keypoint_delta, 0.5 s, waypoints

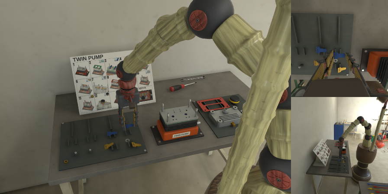R -73 712 780, -1 100 1, 95 0 31, 44. Base. Camera 1582, 0 59 81, 100 0 0

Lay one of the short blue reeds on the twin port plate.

R533457505526499471473499527 B500500500
